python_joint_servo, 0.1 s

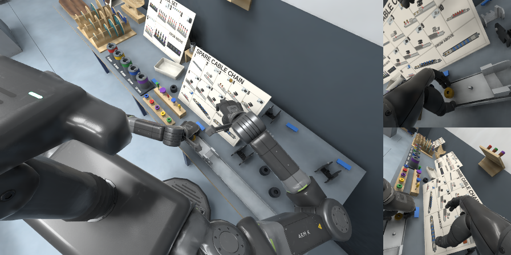R joints 52 45 -55 129 47 -70 32, 410 -79 208, 14 11 -98, 76 63 17, 76, tips 15 1 124, 24 92 126, 7 92 125, -10 41 66, -22 39 60. L joints 36 26 -76 119 6 -92 74, 349 30 30, 0 0 -100, -100 7 0, 40, tips 15 -19 124, 24 -74 125, 7 -75 126, -9 -40 66, -21 -39 60. Torso joints 396. Base. Camera 48 -164 817, 39 25 -88, 49 -87 -3
right.servo_j([0.904, 0.790, -0.966, 2.247, 0.826, -1.217, 0.565])
right.gripper.move(0.076)
right.move_thumb(0.015, 0.001, 0.124)
right.move_index(0.024, 0.092, 0.126)
right.move_middle(0.007, 0.092, 0.125)
right.move_ring(-0.010, 0.041, 0.066)
right.move_little(-0.022, 0.039, 0.060)
left.servo_j([0.629, 0.448, -1.324, 2.080, 0.100, -1.600, 1.298])
left.gripper.move(0.040)
left.move_thumb(0.015, -0.019, 0.124)
left.move_index(0.024, -0.074, 0.125)
left.move_middle(0.007, -0.075, 0.126)
left.move_ring(-0.009, -0.040, 0.066)
left.move_little(-0.021, -0.039, 0.060)
torso.move(0.396)
base.move(0.000, 0.000, 0.000)

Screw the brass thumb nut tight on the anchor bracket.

right.gripper.move(0.077)
right.move_little(-0.021, 0.039, 0.060)
left.servo_j([0.629, 0.448, -1.324, 2.080, 0.101, -1.599, 1.297])
left.gripper.move(0.030)
left.move_thumb(0.015, -0.024, 0.124)
left.move_index(0.024, -0.069, 0.125)
left.move_middle(0.007, -0.069, 0.126)
left.move_ring(-0.010, -0.040, 0.065)
